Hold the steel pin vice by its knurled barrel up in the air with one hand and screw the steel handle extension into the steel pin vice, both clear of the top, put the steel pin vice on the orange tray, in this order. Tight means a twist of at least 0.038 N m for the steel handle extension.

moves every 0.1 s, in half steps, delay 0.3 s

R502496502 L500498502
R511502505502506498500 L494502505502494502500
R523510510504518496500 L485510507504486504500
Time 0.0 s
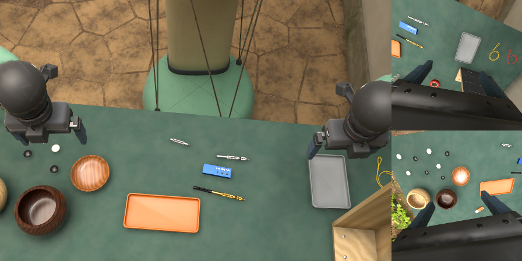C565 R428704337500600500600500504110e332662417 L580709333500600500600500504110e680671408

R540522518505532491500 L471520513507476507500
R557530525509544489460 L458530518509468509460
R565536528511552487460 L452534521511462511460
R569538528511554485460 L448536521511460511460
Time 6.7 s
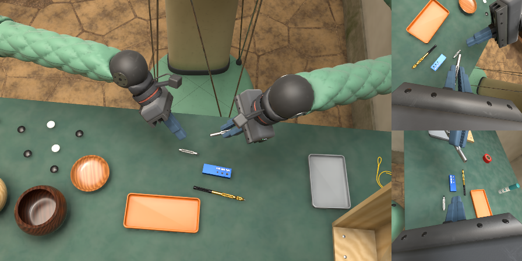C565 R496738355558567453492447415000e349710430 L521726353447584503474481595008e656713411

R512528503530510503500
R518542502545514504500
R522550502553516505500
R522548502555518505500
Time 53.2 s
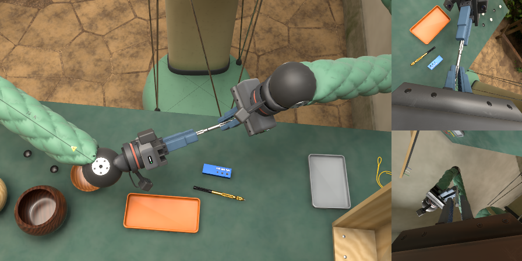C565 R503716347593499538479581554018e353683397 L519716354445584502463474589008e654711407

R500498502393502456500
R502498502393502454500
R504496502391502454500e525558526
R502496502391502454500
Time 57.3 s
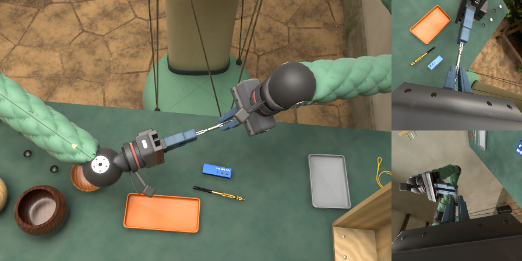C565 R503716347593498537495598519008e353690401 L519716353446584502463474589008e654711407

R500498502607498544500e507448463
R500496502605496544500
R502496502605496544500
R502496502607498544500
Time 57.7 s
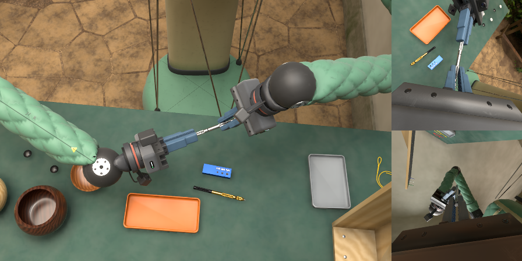C565 R503716347593498537469550581008e352679394 L519716353446584502463474589008e654711407

R500496502609498546500
R500496502609498546500e520444460
R500496502609498546500
R502498502607498544500
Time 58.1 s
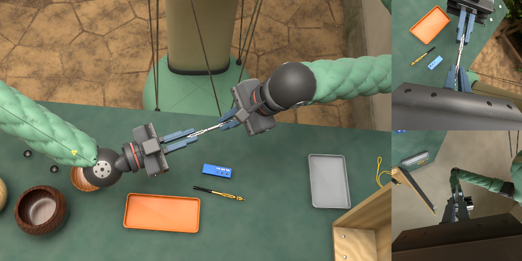C565 R503716347593498537464470588008e353667388 L519716353445584502464474590008e654711407

R502498502607498544500
R500496502609498544500e530440459
R500496502607498544500
R502498502607498544500
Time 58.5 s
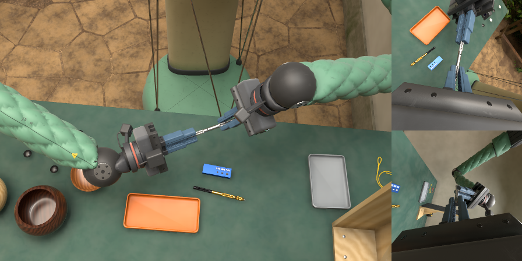C565 R503716347593498537483409538008e356655381 L518716353445584502464474590008e654711407

R502498502598498541510
R500496502565498528500
R500496502
R500498502504500502500
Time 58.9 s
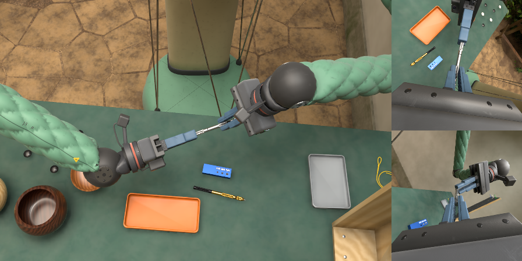C565 R503716347593498537513408462008e361643374 L519716353445584502464474590008e654711407

hold
hold
hold
hold
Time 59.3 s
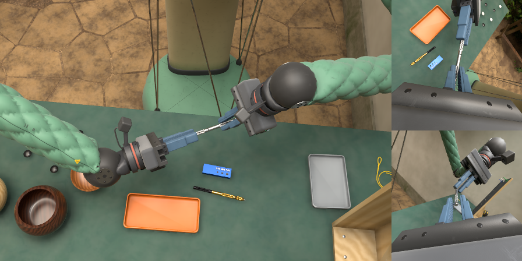C565 R503716347593498538524426438018e364638372 L519716354445584502463474589008e654711407

hold
R500496504456500484500
R500496504414502466500e482550520
R500498502395502456500
R500498502391502454500
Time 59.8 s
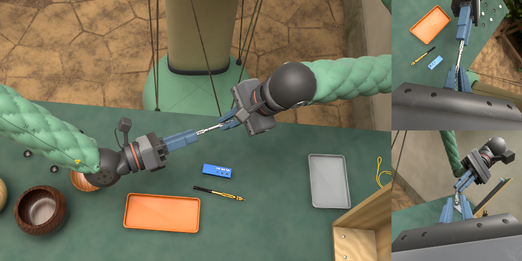C565 R503716347593498538523423440018e364638372 L519716354445584502463474589008e654711407

R500498502393502456500
R500498502393502456500
R502498502393502456500e490556523
R500498502393502456500
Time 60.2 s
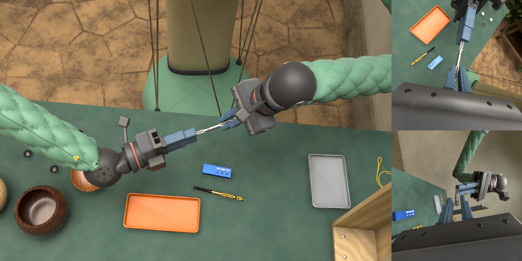C565 R503716347593498538494401510018e359649378 L519716354445584502463474589008e654711407

R502496502391502454500
R502498502391502454500
R500496502393504454500
R500496502393504454500e500556524
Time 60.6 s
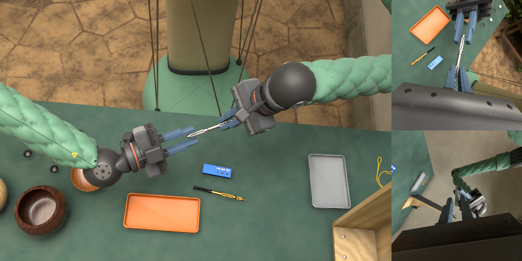C565 R503716347592499538468441575018e355660384 L519716354445584502464474590008e654711407

R502498502391502456500
R504498502393502456500
R502498502393502456500
R500498504395502456500
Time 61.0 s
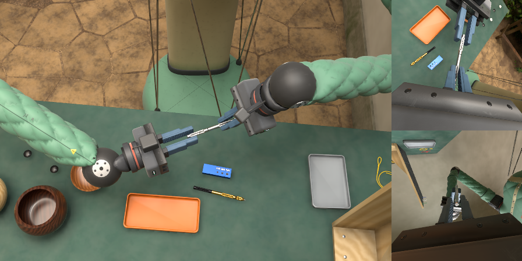C565 R503716347593498538464521591018e353672391 L519716354445584502463474589008e654711407

R502496504393502456500
R502498504391502454500e512556523
R502496502393502454500
R502498502393502454500
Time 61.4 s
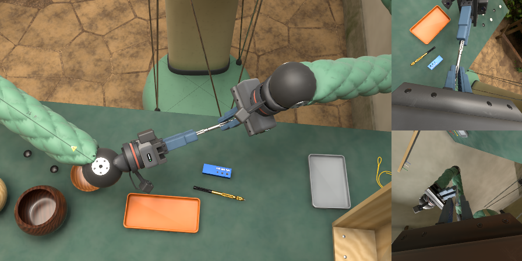C565 R503716347592498538482587547018e353683397 L519716354445584502463474589008e654711407

R502498502393504456500
R502498502391504456500e521556526
R500496502393502456500
R500496502395500456500
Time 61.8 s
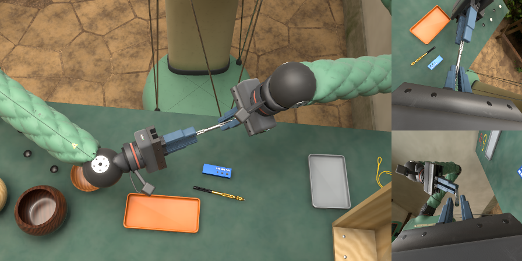C565 R503716347592498538513595471018e354695403 L519716354445584502463474589008e654711407

R502498502393502454500e531560525
R504498504395502456500
R502498502393502456500
R502498504391502454500
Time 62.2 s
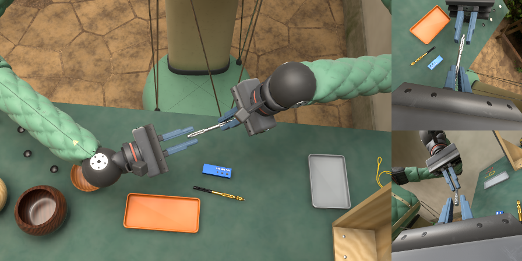C565 R503716347593499538535541416018e358706410 L519716354445584502463474589008e654711407

R500498502391502454500e541560526
R502498504391502456500
R502496502393502456500
R502498502400502457500e548552522
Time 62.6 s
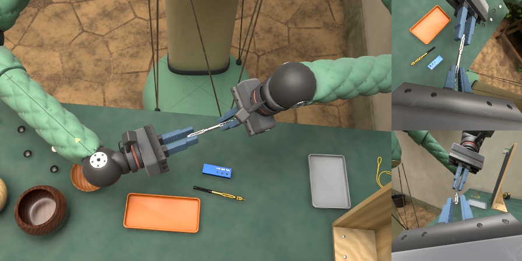C565 R503716347593498537533459415018e364718417 L519716354445584502463474589008e654711407

R502498502437500474500
R500496502475500490500
hold
hold
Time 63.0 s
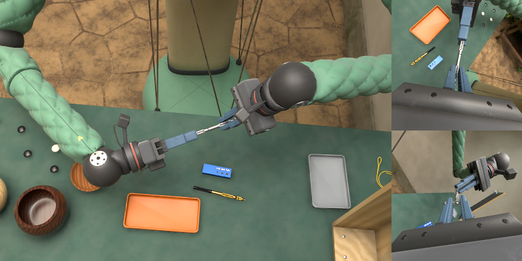C565 R503716347593498537511406467018e371729423 L519716354445584502464474590008e654711407

R502498504500500500489
R504498504
hold
R502498502508500501500
R502498502544500518500
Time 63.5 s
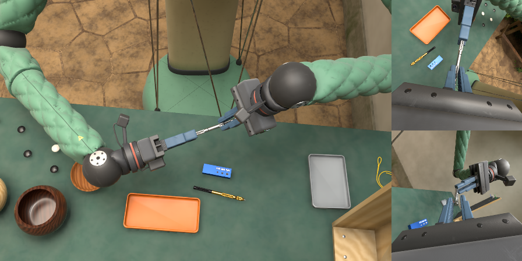C565 R503716347593498537510405471018e373730424 L519716354445584502463474589008e654711407

R502498502582498534497
R500496502600498543505
R500498504605498544500e466446463
R500496504609498546500
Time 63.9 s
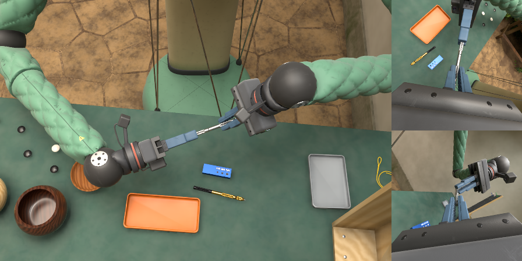C565 R504716347593498537514410459008e372729423 L519716354446584502463474589008e654711407

R502498504607498544500
R502498504607498544500e478448460
R502498502607498544500
R502496502607496546500
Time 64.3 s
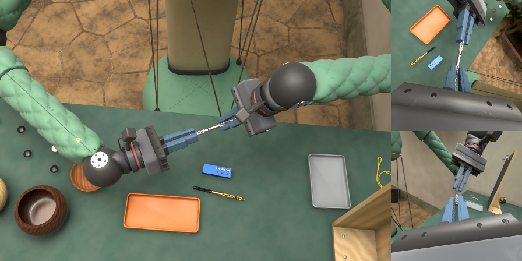C565 R503716347593498537535470411008e364718417 L519716354446584502464474590008e654711407

R502496502607496544500e486446459
R502496504605498544500
R502498504609498546500
R502498504607496546500
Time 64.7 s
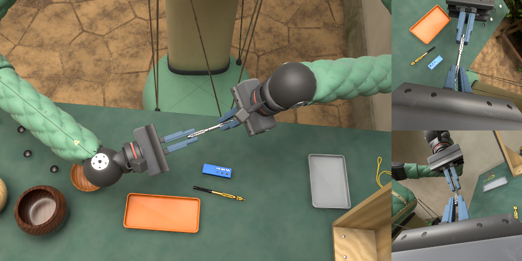C565 R504716347593497537533550420008e358707410 L519716354446584502463474589008e654711407

R502498502609496546500e496446460
R502496502607496544500
R502496504607498544500
R502498504607498546500
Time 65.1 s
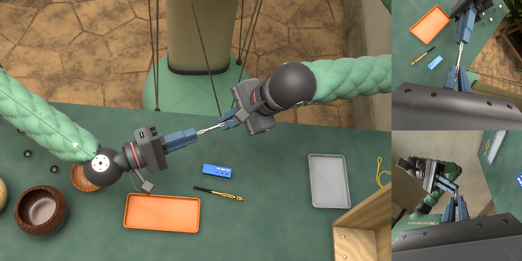C565 R504716347593497537510598481008e354695404 L519716354446584502463474589008e654711407

R502496504609496544500e504446459
R502498502607496544500
R502496502607496544500
R502498502607496544500
